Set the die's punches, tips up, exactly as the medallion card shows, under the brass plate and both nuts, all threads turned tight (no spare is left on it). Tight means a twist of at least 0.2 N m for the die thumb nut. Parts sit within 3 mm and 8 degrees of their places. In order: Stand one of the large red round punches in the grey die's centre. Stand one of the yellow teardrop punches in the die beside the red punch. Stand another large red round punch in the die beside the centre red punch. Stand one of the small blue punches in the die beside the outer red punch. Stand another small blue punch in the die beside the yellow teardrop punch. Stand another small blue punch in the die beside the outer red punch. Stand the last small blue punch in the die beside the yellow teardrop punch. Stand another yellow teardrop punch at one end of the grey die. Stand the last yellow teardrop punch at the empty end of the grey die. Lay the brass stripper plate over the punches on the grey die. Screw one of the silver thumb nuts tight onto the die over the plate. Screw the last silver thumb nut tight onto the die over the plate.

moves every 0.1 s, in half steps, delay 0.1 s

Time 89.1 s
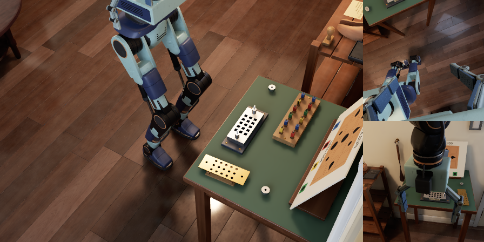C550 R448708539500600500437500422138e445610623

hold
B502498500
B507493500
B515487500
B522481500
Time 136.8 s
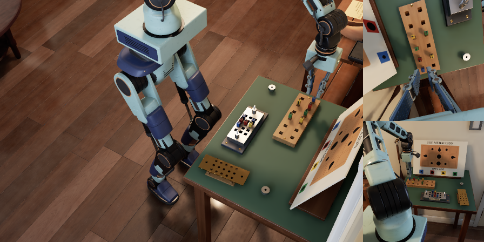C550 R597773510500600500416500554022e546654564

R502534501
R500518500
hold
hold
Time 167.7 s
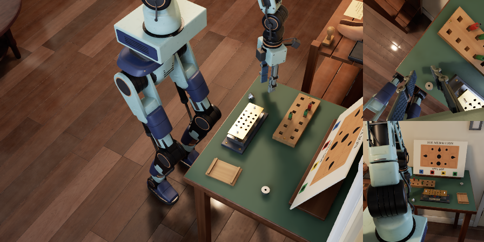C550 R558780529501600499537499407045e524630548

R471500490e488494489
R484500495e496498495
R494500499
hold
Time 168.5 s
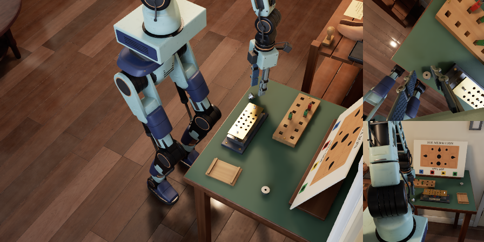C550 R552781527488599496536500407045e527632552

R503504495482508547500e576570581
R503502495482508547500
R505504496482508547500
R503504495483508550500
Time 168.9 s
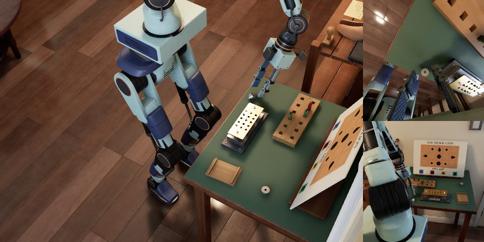C550 R552781526458590487530500405045e539643564

R502504497484508548500
R504506498486506545500
R504506498489506540500
R502504497495504525500
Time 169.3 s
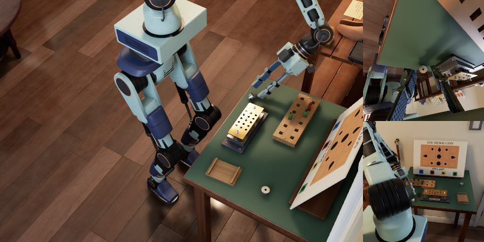C550 R553783525429568481525499403045e552665568

hold
hold
hold
R491512499501498498500
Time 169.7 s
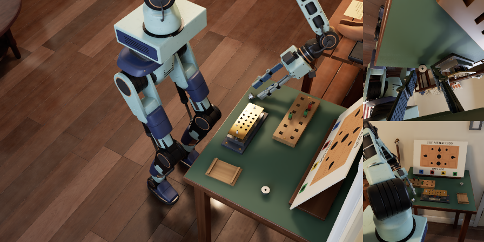C550 R553783525424563481524500403045e555674568

R479520500501496498500
R478520499
R483514497
R490508497
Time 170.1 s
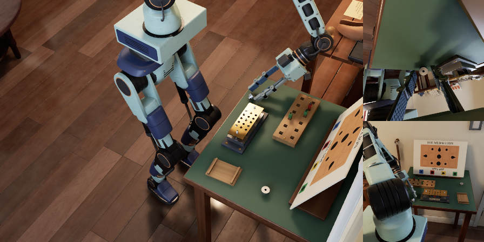C550 R549786525425563480526500403045e554674568

R498502499500498500473
R500500500
hold
hold
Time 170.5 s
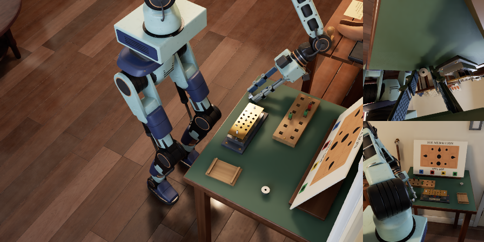C550 R549787524425563479527500404030e555674568

hold
hold
R500496500500500500492
R500480500
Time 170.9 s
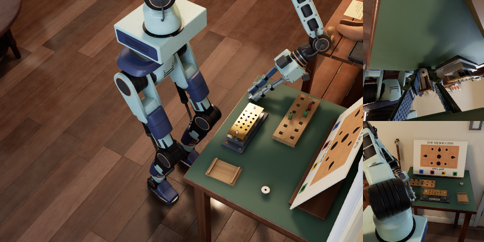C550 R549787524425563479527500404023e555674568

R500462500499496497500
R497446501504478489500
R495438501509456480500
R494442499512444475500
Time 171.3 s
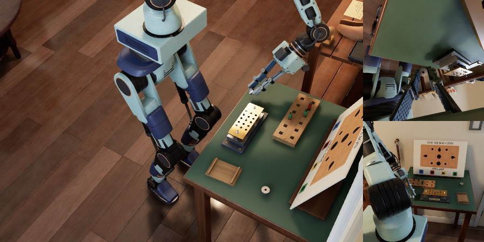C550 R548778524432568473538501407023e551664571

R496450495517440475500e416384533
R494458490520440477500
R493462484521440480500
R492466477524440482500
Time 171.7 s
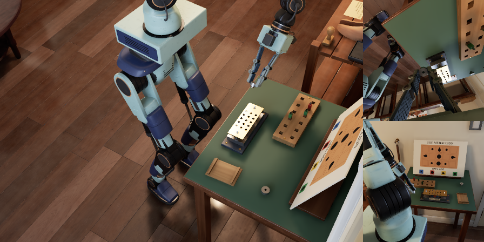C550 R547767523463583459575500433023e533638577

R494470471527440485500
R494478462528440488500
R494486459530440492500
R494492462528446495500
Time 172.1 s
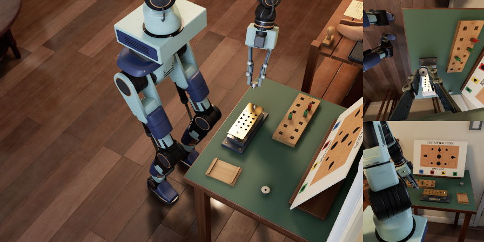C550 R546762516491594466596500473023e514622566

R496496463524452498500
R498500464523454500500
R498502464524454502500
R497502461523452504500
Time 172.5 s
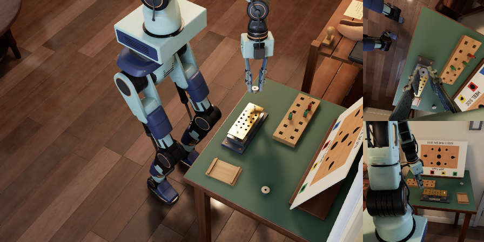C550 R545761508502599483600500510023e504618548

R496510459522456506500
R497520454518464506500
R498528467512478503500
R499530486504490500500
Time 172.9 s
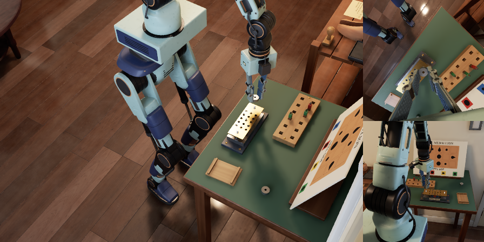C550 R545765499501600500592499539023e501623528

R498522496
hold
R500500500
hold
hold
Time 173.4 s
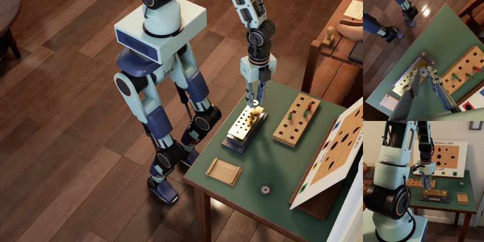C550 R545768498501600500592499540023e503625527

R501502503
R501504505
R501506505
R501508503
R500512500
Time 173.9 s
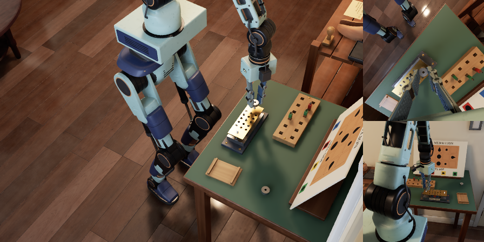C550 R545768499501600499592499540023e503625527

R500512500
R500510500
R500506500
hold
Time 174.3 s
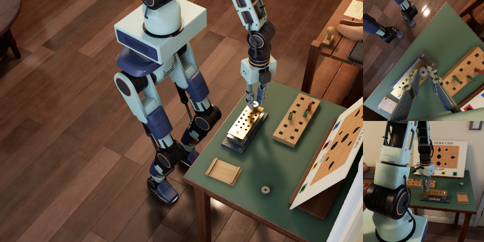C550 R545770499501600500592499540023e505626526

R500500500
hold
hold
hold
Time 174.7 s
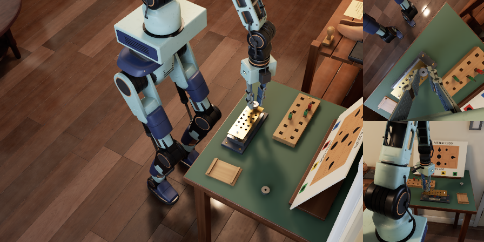C550 R545770499501600500592499540023e504626526

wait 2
R500500500500550500500
R499500502501600498500
R501500503501618498500
R501500503501618498500
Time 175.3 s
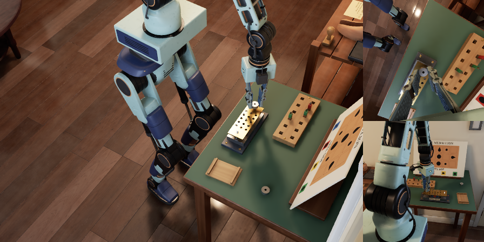C550 R545770499501600499600499505023e506626528

R501500503501618498500e528502532
R501500503501618498500
R501500503501620498500
R502500504501620498500
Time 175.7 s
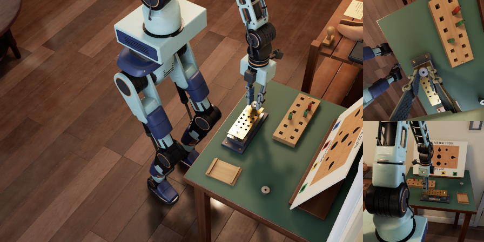C550 R545771499501600499567499426023e512626534

R502500504501620498500
R502500504503618499500e529508533
R503502502503618499500
R503502502501620498500
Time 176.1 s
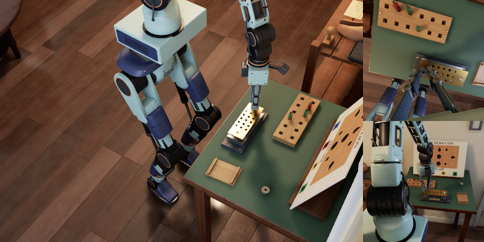C550 R544771499501600499483499401023e517627541

R503502502501620498500
R503502502503620499500
R503502502503618499500e531518534
R503502502503618499500
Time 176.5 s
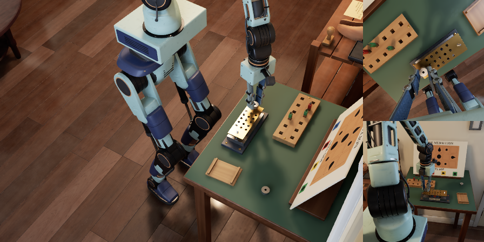C550 R544771499500600499412500452023e523630548

R503502502501620498500
R502502501501620498500
R502502501503620499500e533526535
R502502501503620499500
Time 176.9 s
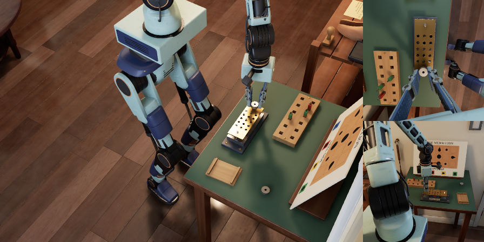C550 R545771499501600499407501537023e529634555

R502502501502620501500
R501502503502618501500
R501502503502620501500
R501502503502610501500e529534530
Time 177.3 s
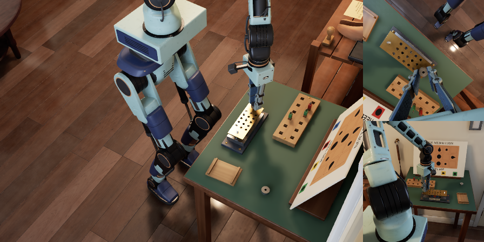C550 R545770498501600499472501596023e536640562

R501502503502570501500
hold
hold
hold
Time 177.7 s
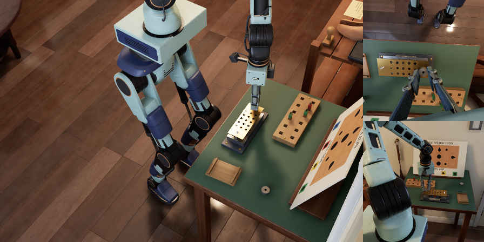C550 R545770498501600498525501597023e540644567

R501502503502498501510
hold
hold
hold
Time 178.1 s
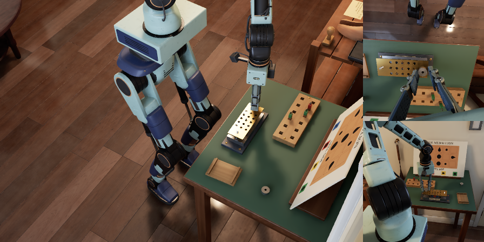C550 R545771498501600499525501597034e540644567

R498500499500474500500
R500500500500426500500
R498500499500392500500e476472470
R498498499498382499500
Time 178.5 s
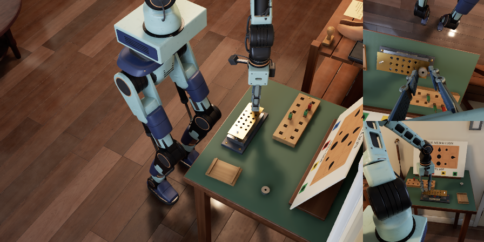C550 R545771498500600499500501600033e538642565

R500498500498380499500
R500498500500380500500e472474468
R501498498500380500500
R501498498500382500500
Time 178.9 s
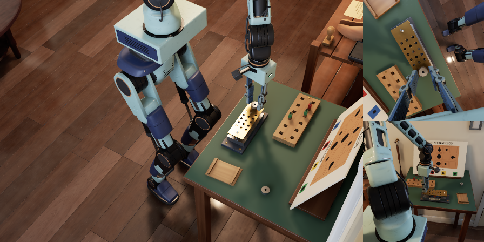C550 R545771498501600499422501562033e532636557

R498498499498380499500
R500500500498380499500e474480469
R500500500500382500500
R500500500499382502500
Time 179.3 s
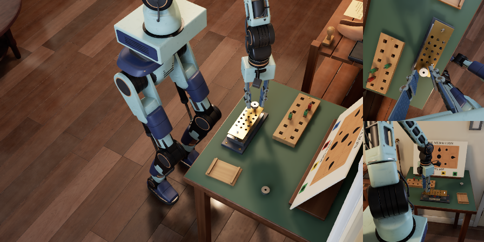C550 R545770498501600499402501478033e525631550

R500500500498382499500
R499500502500382500500
R500500500499382502500
R500500500499380502500
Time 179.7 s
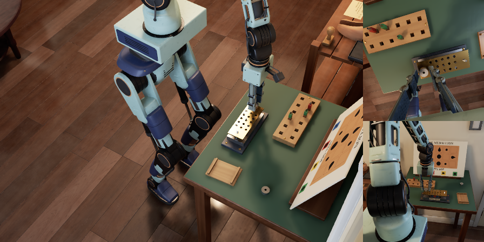C550 R545770499501600500456500410033e519628543

R500500500500382500500e476494474
R500500500500382500500
R502502501500380500500
R500500500500382500500
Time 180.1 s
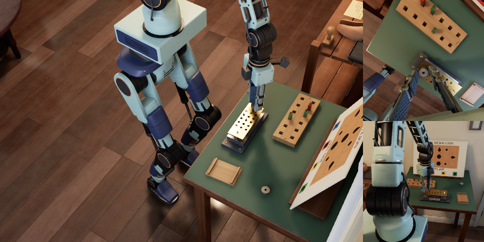C550 R545771499500600500543499410033e514627537

R500500500498382499500
R500500500497382501500
R500500500499380502500
R500502500501380503500e481502473
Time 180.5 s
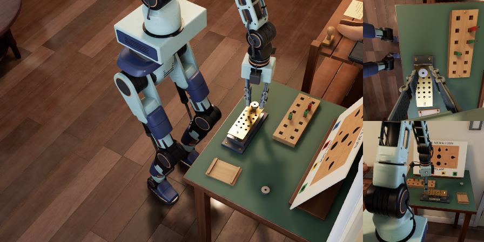C550 R545771499501600499597499477033e508626530

R500502500500408500486
R500500500500456500500
hold
R502500501
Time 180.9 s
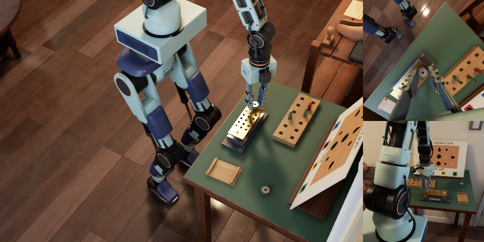C550 R545771499501600499591500540025e505626526

hold
R502500501500502500492
R502500501501528498500
R502500501501574498500
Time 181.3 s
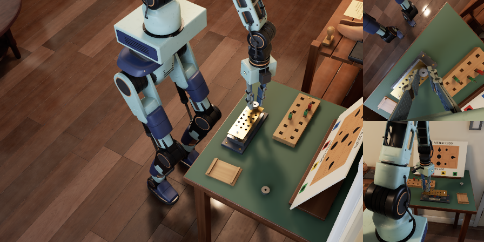C550 R545771499500600499591500540024e505626526

R502500501501608498500
R502500501501620498504
R502500501500622500500e528500535
R502498501500622500500
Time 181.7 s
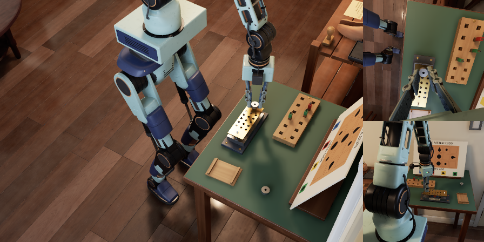C550 R545771499501600500596499473024e508626530

R502498501500620500500
R502498501501620498500
R502498501501620498500e528504532
R502498501501618498500
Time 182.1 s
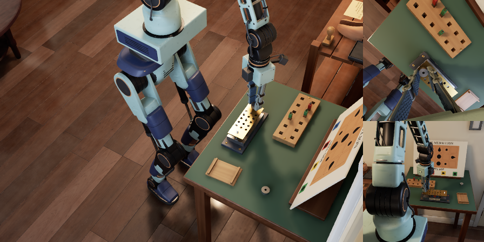C550 R545771499501600499538499407024e514627536

R502498501502620501500
R502498501503620499500
R500498500501618498500e527512534
R500498500501618498500
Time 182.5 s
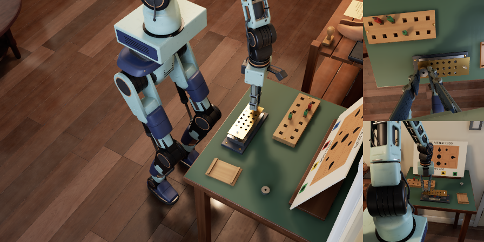C550 R545771499500600500451500413024e520628543

R500498500502618501500
R500498500502620501500
R502498501500618500500
R502498501500620500500e533522540
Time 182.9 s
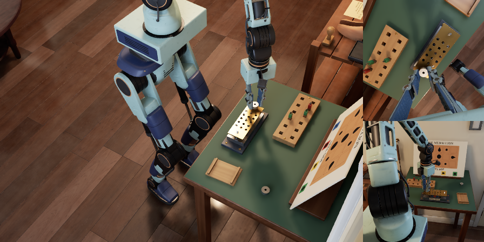C550 R545771498501600500402501483024e526631550

R502498501502620501500
R502498501502620501500
R502498501500618500500
R502498501500618500500e529530538
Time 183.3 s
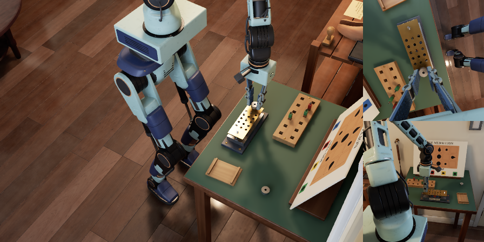C550 R544771498501600500426501567024e533636558

R502498501502618501500
R502498501502620501500
R502498501502592501500
R502498501500544500500
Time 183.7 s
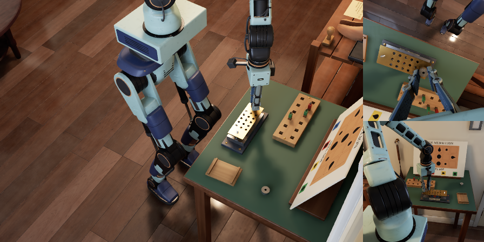C550 R544771498501600499505500600024e539643565

R502498501500510500500
hold
hold
R500500500500500500500
hold
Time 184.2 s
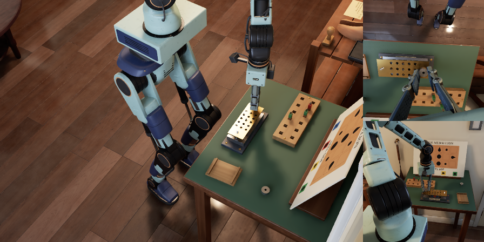C550 R544771498500600499525501597023e540644566

hold
hold
R500500500500500500500
hold
hold
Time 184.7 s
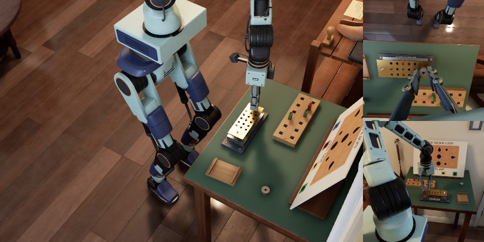C550 R544771498500600499526501596023e540644566

hold
R500500500500498500510
hold
hold
hold
